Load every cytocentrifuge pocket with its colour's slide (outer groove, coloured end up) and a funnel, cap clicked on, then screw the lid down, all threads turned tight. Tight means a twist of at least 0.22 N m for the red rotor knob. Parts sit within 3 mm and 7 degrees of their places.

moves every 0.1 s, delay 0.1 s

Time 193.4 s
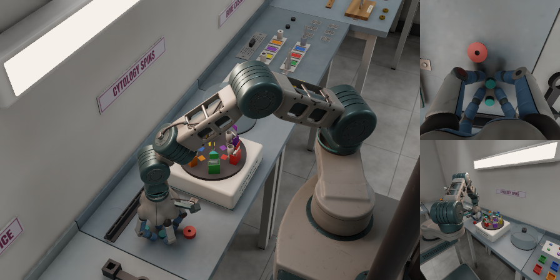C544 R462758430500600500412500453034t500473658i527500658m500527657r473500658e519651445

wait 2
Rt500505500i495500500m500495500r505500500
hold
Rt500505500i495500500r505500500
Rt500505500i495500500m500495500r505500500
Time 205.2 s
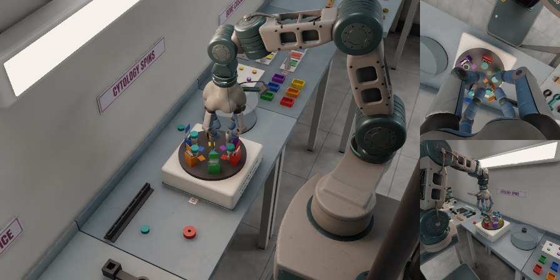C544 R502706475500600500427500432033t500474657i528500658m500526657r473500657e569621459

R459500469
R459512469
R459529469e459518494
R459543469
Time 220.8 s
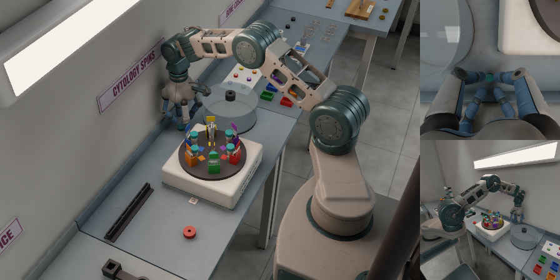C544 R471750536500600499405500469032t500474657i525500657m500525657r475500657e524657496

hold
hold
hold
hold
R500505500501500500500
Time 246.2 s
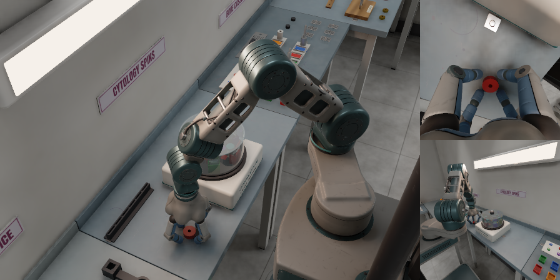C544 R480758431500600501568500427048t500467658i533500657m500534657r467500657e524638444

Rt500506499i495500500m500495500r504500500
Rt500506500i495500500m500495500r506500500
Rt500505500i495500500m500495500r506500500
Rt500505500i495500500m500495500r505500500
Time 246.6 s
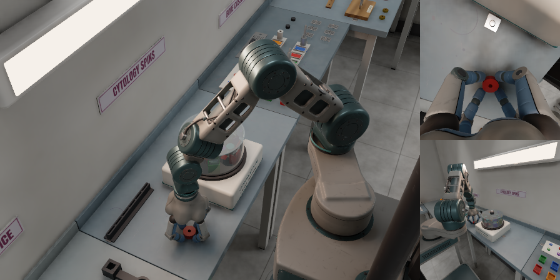C544 R480758431500600501568500427035t500474657i528500657m500528657r472500658e524638444

Rt500506500i495500500m500495500r505500500
Rt500501500i499500500m500499500r501500500
Rt500506497i491500496m500491496r510500496
Rt500511494i482500491m500482491r518500491
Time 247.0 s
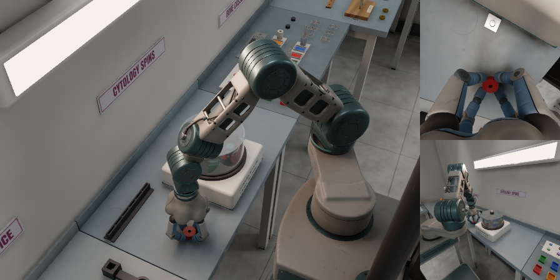C544 R480758431500600501568500427030t500477658i525500658m500526658r475500658e524638444

Rt500515491i477500487m500476487r523500487
Rt500514492i478500488m500477488r522500488
R500497500t500514493
R500492500i479500489
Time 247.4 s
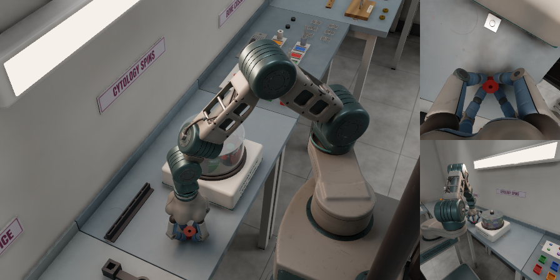C544 R480758431500600501568500427026t500479656i523500657m500524657r478500657e524638444

R501480501
R501463503
R503450512
R507444526e537478518
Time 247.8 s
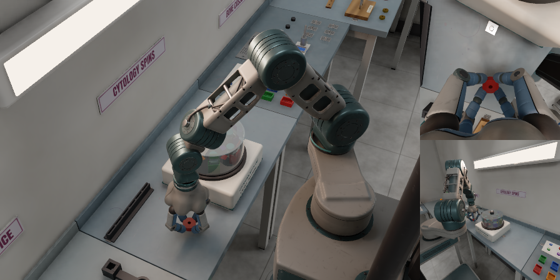C544 R480747431500600500568501427026t500479656i523500657m500524657r478500657e529633446

R511442540
R514440550500499499500
R515441555
R516442557
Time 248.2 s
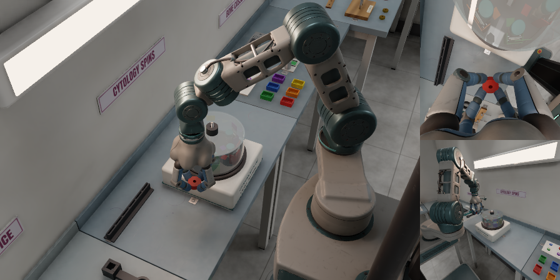C544 R484725446500600500569501427026t500479656i523500657m500524657r478500657e546623455

R517447558
R517458558500500499500
R516474555
R515490550
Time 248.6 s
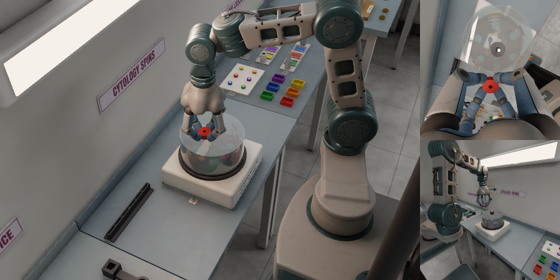C544 R491704470500600500569500428026t500479656i523500657m500524657r478500657e560619461

R512502538500499500500
R507509523
R503509510
R501505503
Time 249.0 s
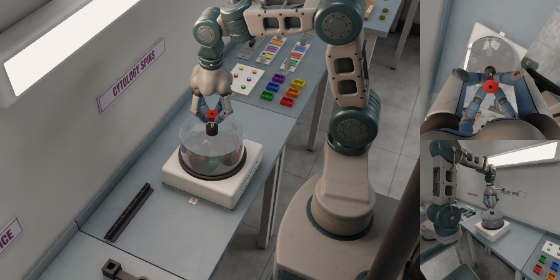C544 R496703486500600499570499428026t500479656i523500657m500524657r478500657e562619464

hold
R500500500
hold
Rt500513494i479501489r521501489
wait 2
R500504500500501500500
R499508500
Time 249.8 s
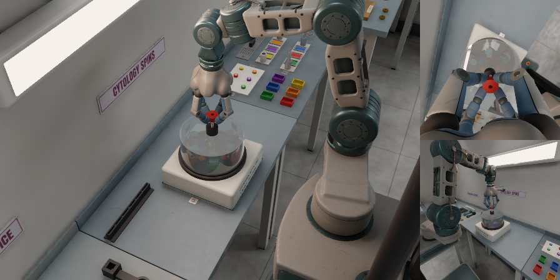C544 R496704487500600500570500428026t500479656i523500657m500524657r478500657e562619465

R499509500
R500507500
R500506500
R500505500
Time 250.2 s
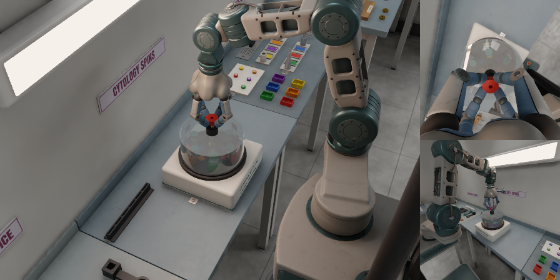C544 R496707487500600500569500428026t500479656i523500657m500524657r478500657e561620465

hold
hold
hold
R500501500
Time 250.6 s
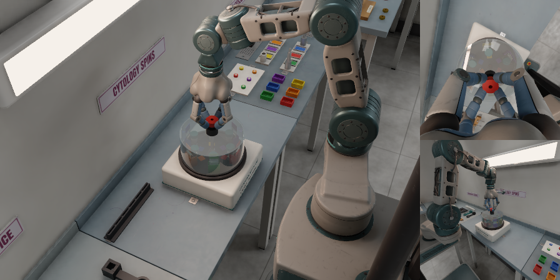C544 R496709487500600500569500428026t500479656i523500657m500524657r478500657e560620465

R501503500
R501504499
R501503499501502500500
R501502499500511500500
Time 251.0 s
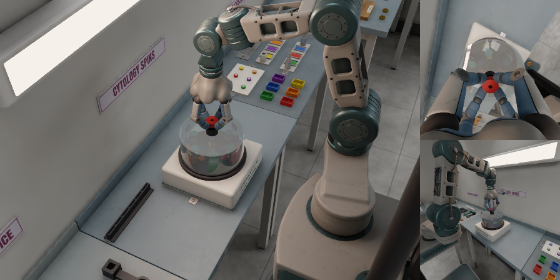C544 R496710487500600500569500427026t500479657i523500657m500524657r478500657e560620465

R501502499500523499500e500505501
R501502499500538499500
R501502498500549500500
R500502499500554500500
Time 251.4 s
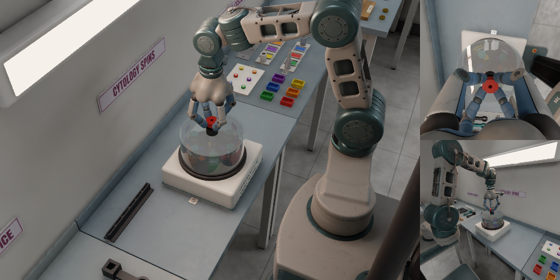C544 R496710487500600500543500410026t500479657i523500657m500524657r478500657e560621465

R500502499500555500500
R500502498500556500500
R500502498499556500500
R500502499499556500500
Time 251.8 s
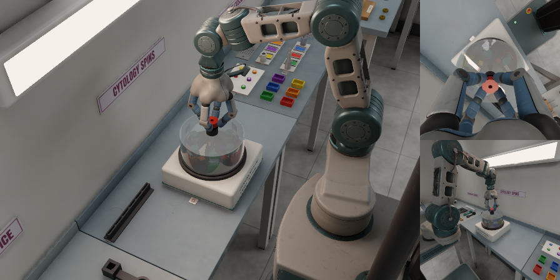C544 R496710487500600500466500406026t500479657i523500657m500524657r478500657e561620465

R499502499500556500500
R499502498500555499500
R499502499500555500500
R499502499500556500500e501503500
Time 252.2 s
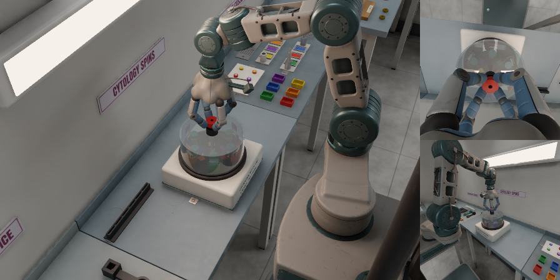C544 R496710487500600500405500469026t500479657i523500657m500524657r478500657e560620465

R499502499500556500500
R499502500499556500500
R499502500499556500500
R499502500500556500500
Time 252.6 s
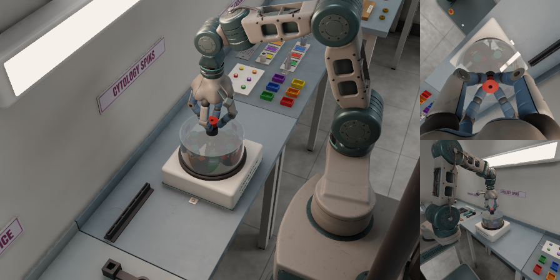C544 R496710486500600500407500538026t500479657i523500657m500524657r478500657e561620465

R499502500500555500500
R499502500500555500500
R499502501500556500500t500512495i479501489r522501489
R500502501500556500500
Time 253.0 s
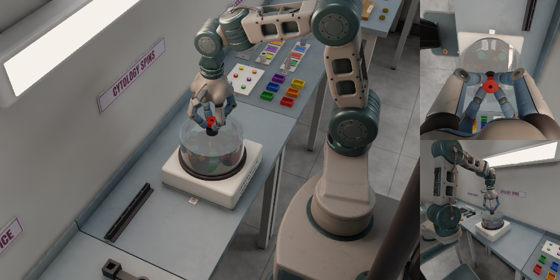C544 R496710486500600500463500593026t500479657i523500657m500524657r478500657e561620465

R500502501500556500500e500503501
R500502501500556500500
R500502501500556500500
R500503501500556500500
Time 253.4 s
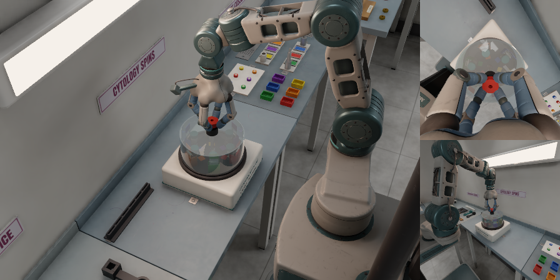C544 R496710486500600501550500587026t500479657i523500657m500524657r478500657e561620465

R501502500500556500500
R501502500500556500500
R501503500500554500500
R501502500500540500500
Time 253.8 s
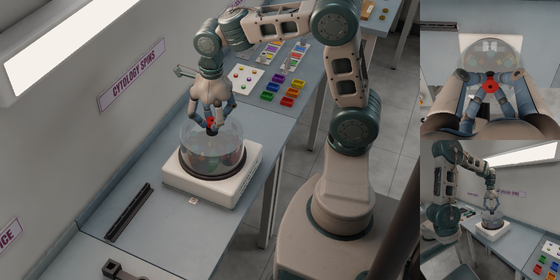C544 R496710487500600500594500534026t500479657i523500657m500524657r478500657e560620465

R501502500500525500500
R501502500500512499500
hold
hold
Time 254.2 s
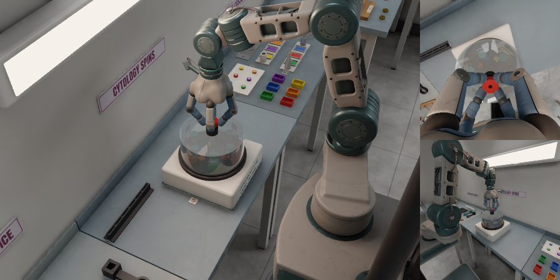C544 R496710487500600501600500493026t500479657i523500657m500524657r478500657e560620465

R501502500499499500500t500509496i483500492m501483492r517500492
R501502500499498500500t500503499i494500498m500494498r506500498
R501502499500496500500t500499500i501500500m500501500r499500500
R501503499500494500500t500497500i503500500m500503500r497500500
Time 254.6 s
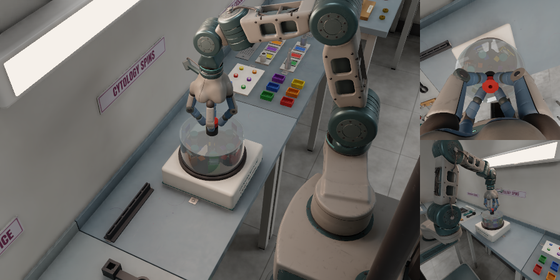C544 R496710487500600500600500494028t500478657i524500657m500525657r477500657e560620465

R501503500500486500500t500495500i505500500m500505500r495500500
R501502500500476499500
R501500500500462500500i502500500m500501500
R500500500500451500500t500498500e502503500
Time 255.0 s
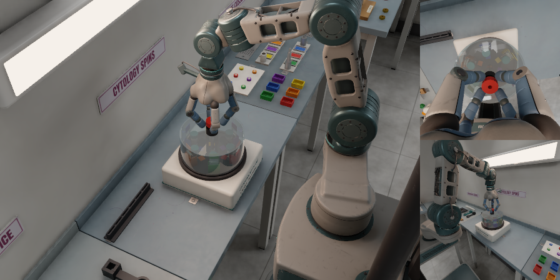C544 R496711487500600500599500514036t500473657i528500657m500529657r473500657e560620465

R500500500500445500500m500499500r499500500
R500500500500443500500i501500500m500501500r499500500
R500500500500443500500t500499500
R500500500500444500500
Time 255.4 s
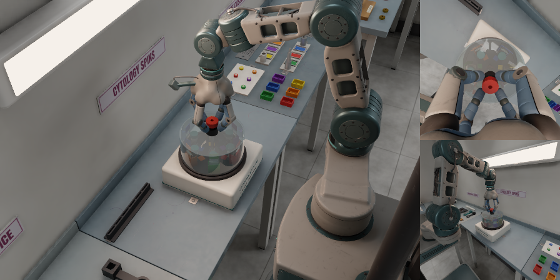C544 R496710486500600500562500579038t500471657i529500657m500528657r471500657e560620465

R500499500500444500500
R499499500500443500500
R500500500500443500500
R500500500500443500500
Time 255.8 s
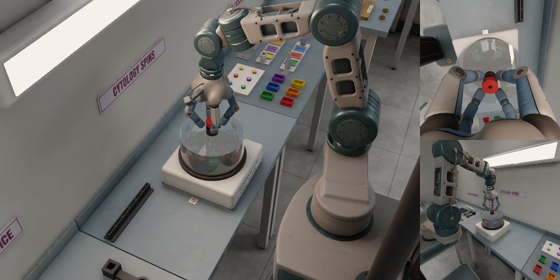C544 R496710487500600500474500597040t500471657i529500657m500530657r471500657e560620465

R500500500500443500500
R500500500500444500500
R500501500500444500500e500504501
R500500500500443500500
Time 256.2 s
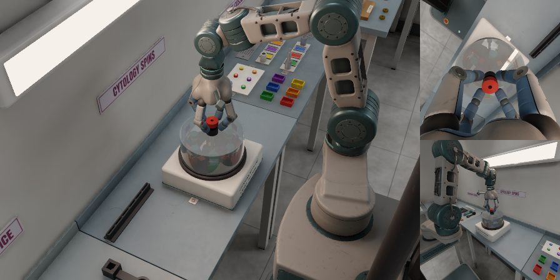C544 R496710487500600500417500555040t500471657i529500657m500530657r471500657e560620465

R500500500500443500500
R499500500500443500500
R500500500500443500500
R501500499501444500500
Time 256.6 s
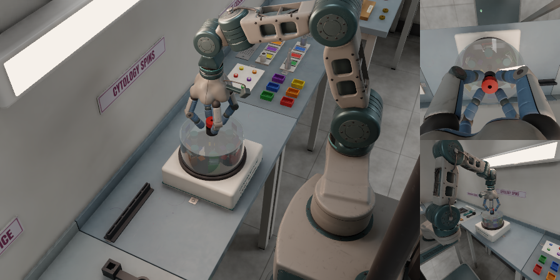C544 R496710487500600499406500466040t500471657i529500657m500530657r471500657e560620465

R500500499501444500500
R499500500500443500500
R500500501500443500500
R500500500500443500500
